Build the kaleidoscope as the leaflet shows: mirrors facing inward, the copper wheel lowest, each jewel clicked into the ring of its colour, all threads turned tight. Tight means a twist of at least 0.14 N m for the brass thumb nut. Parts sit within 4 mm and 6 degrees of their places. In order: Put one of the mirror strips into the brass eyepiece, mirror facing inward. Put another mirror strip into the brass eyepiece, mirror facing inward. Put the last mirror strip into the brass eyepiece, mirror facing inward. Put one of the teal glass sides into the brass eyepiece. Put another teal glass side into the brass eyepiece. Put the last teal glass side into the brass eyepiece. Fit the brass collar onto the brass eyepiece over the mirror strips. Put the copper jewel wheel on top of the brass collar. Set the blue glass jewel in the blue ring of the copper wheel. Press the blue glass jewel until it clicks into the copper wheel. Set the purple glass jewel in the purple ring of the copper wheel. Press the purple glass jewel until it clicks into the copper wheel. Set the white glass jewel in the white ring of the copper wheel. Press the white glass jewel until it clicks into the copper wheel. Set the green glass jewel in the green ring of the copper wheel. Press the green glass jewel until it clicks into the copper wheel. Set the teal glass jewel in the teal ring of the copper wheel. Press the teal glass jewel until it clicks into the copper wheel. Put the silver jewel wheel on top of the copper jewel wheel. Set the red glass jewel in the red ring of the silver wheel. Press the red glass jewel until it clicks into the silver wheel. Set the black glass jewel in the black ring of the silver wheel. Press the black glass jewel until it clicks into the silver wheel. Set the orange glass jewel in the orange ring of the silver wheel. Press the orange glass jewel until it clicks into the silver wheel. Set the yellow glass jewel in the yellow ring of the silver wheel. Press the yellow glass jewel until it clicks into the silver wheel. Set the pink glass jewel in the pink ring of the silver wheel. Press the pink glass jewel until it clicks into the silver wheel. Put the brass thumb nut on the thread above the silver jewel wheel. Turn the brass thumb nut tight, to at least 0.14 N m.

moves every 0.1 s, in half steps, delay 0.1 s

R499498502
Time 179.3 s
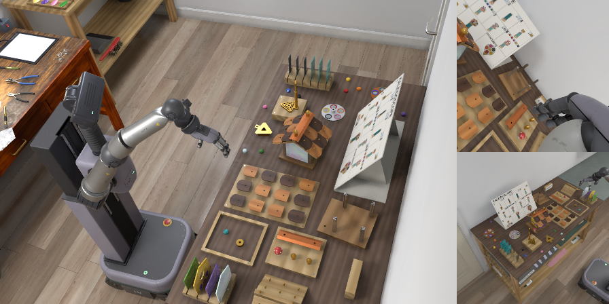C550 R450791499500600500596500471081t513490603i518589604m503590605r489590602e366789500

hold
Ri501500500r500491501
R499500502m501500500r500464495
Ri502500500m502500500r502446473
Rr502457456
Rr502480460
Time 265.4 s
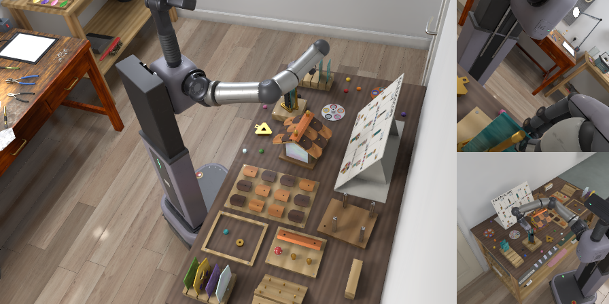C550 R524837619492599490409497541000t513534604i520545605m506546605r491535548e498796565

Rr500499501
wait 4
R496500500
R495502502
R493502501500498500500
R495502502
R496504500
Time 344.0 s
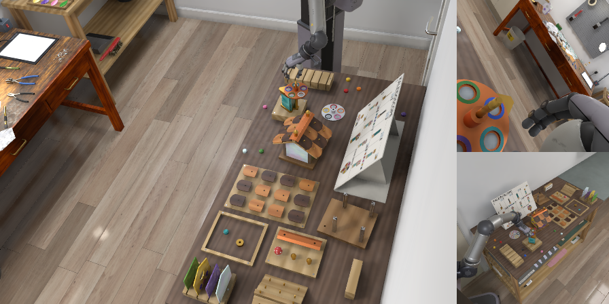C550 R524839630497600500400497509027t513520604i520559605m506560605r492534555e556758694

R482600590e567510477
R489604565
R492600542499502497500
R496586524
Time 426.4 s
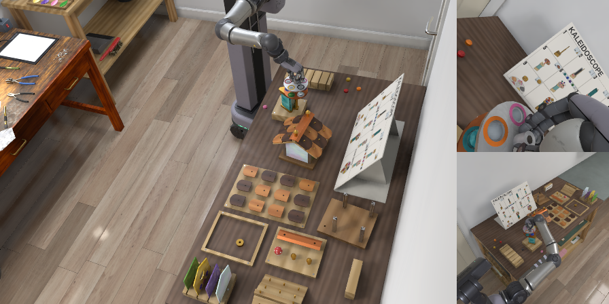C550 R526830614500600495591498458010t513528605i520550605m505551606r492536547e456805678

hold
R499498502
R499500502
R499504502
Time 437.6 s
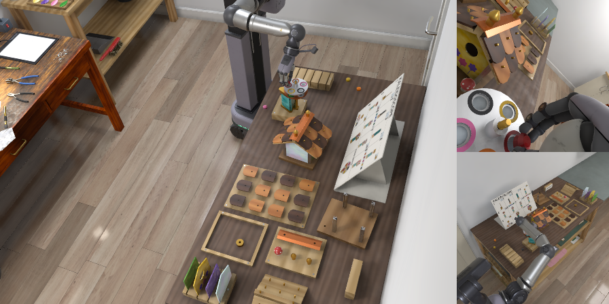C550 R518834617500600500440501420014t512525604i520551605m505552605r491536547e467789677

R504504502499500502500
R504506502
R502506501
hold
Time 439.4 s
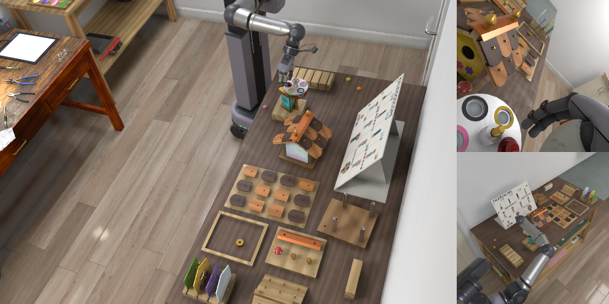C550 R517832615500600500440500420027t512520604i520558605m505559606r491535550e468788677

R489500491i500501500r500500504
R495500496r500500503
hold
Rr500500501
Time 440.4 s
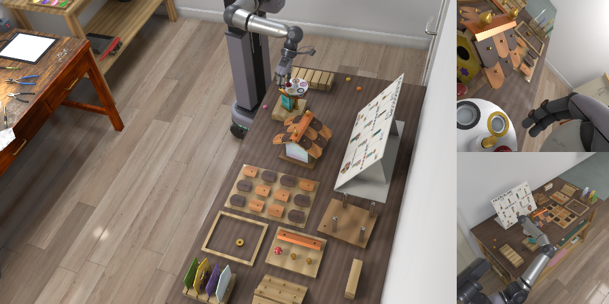C550 R515834613500600500440500420028t512519604i520559605m505560606r491534555e467789677

R499520502
R499526502t501499500
R500526500t500499501
Rt500498501
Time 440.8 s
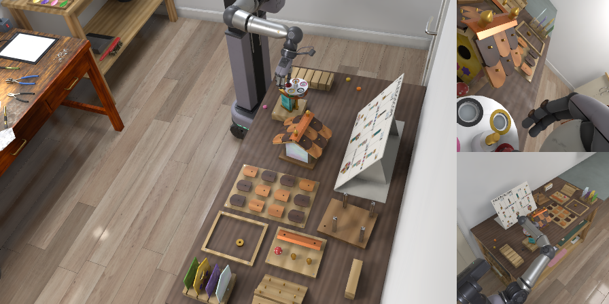C550 R515834613501600500440500420026t513521603i520559605m505560606r491534555e467790677

hold
R499524497
Rt499496502
Rt499495502
R500508500501502503500
R501478503501504503500
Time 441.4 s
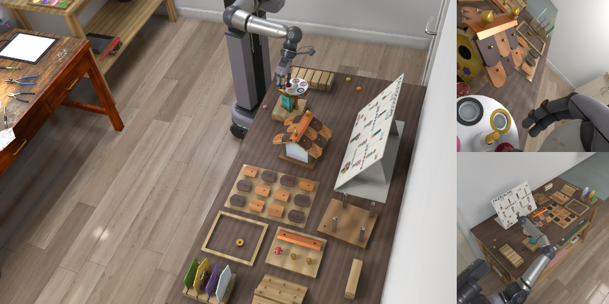C550 R515834614501600500440501420026t513521604i520559605m505560606r491534555e467790677

R517462525500512504500t499494501
R542456564498522504500
R564468602497536501500t500501499
R573492622500546500500
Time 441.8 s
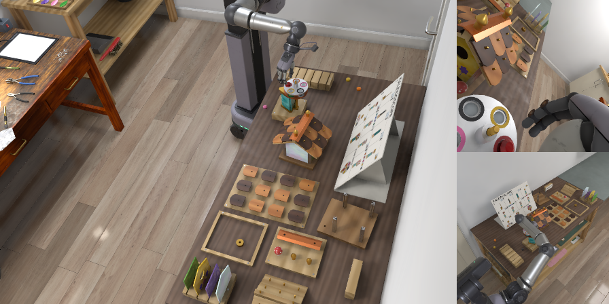C550 R520829622500600500432500427031t512516605i520559605m505560606r491534555e471785678

R567530610500552500500t500503499e574452511
R554576587502556501500e585458511
R534610556502558501500e588480504
R518632530500560500500e578514491
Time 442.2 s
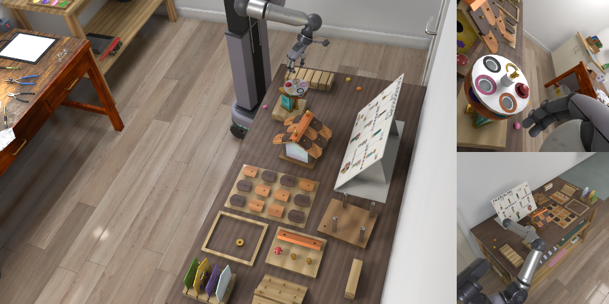C550 R530838637500600500412500452028t513519604i520559605m505560606r491534555e484778679

R506634511500554500500e565540481
R500628504500546500500e554552478
R499608502500534500500e541550481
R498590504498524499500
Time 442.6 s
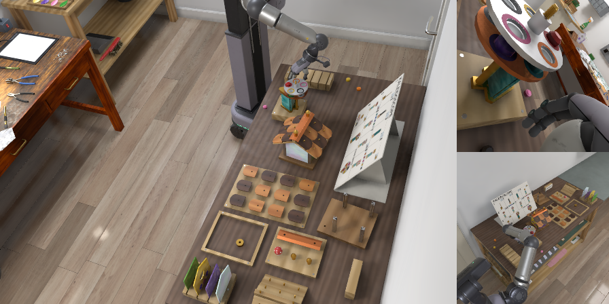C550 R531861638499600500402500479028t513519604i520559605m505560606r491534555e495785676

R498562504498516499500
R499534502
hold
hold
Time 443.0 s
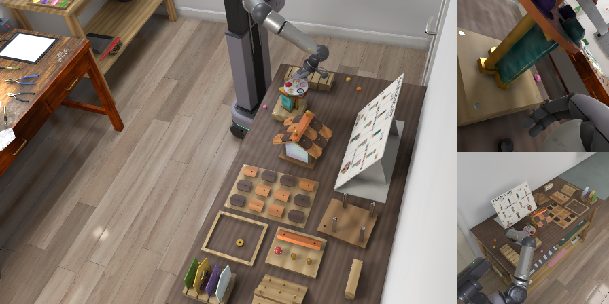C550 R531869639500600500401500486028t513519604i520559605m505560606r491534555e497789675

hold
R498518504
R498536504
R498546504
R499538502
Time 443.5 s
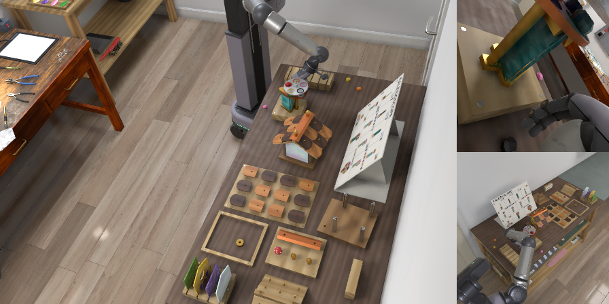C550 R531872639500600500401500486028t513519604i520559605m505560606r491534555e498790675

R501524503
hold
R500502504501500498500
hold
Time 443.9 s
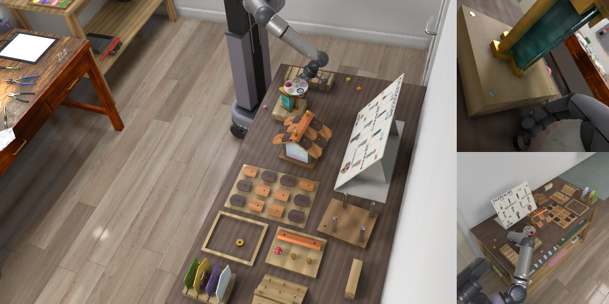C550 R531877639500600500401500486028t513519604i520559605m505560606r491534555e500792674

R499498502
hold
Rt500504500i500496500m500494499
hold
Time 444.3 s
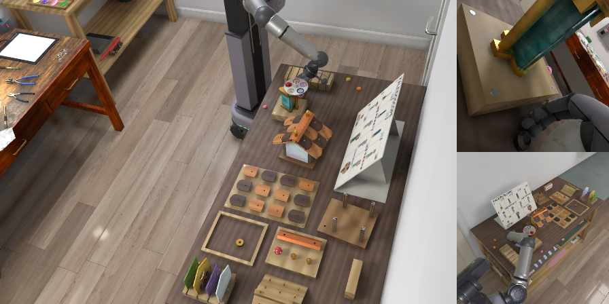C550 R531877639500600500401501486027t513520604i520559605m505559605r491534555e500792674

Rt500504500i500496500m500495500
Rt500504500i500496500m500496500
Ri500496500m500496500
Rt500504500i500496500m500495500
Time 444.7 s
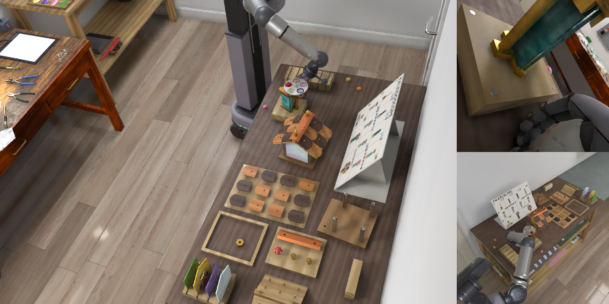C550 R531877639500600500401500486017t513524604i520553605m505553605r491534555e500792674

Rt500499500i500496500m501500500
Rt500501500i500499500m500499500
Rt500506499m500497499
Rt501509498i499498499m499496498r500500497
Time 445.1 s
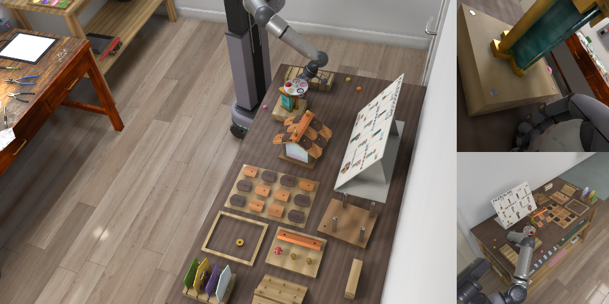C550 R531877639500600500401501486016t513524605i520552605m505552606r491534555e500792674

R499492502t501507498i499498499
R499478502t500507498i499497499m500496498
R499466502m500496499r500500498e487490501
R501458503r500500498
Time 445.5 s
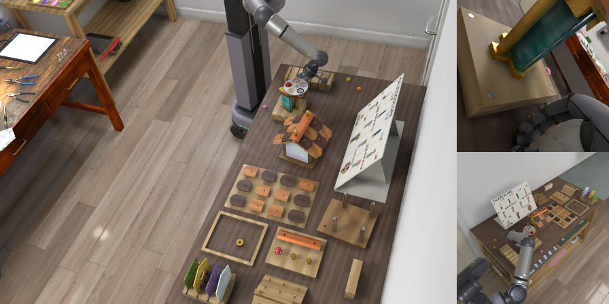C550 R531874639501600500401501486014t513525604i520552605m505552605r492534552e499791674

R501464503
R501476503
Rr500501499
hold
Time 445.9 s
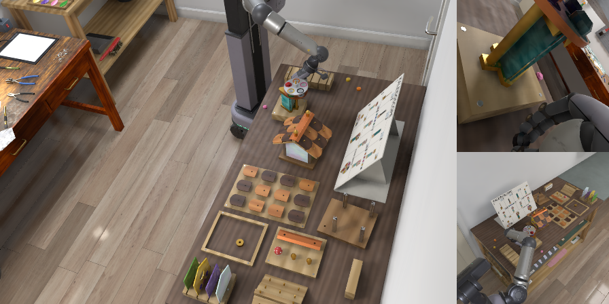C550 R531870639501600500401501486014t513525604i520552605m505551606r492534551e497790675

hold
R499466502500492500500
R499428502500482500500
R499386502500470500500e456450516
R499364502499460502500e445444522
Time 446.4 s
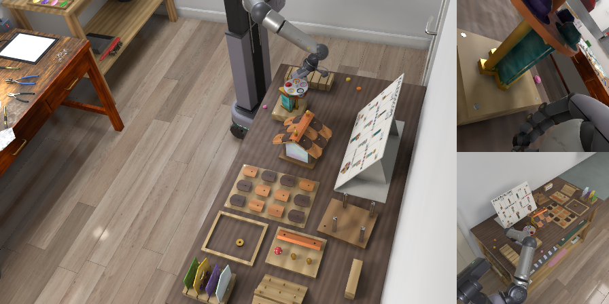C550 R531865639501600500402501482014t513525604i520552605m505551606r491535550e496787675

R500350496499450502500e441446524
R498348484499446502500t500508498i500496499m500495498r500501499
R499362454500448500500r500501498
R498380420500456500500t500509498
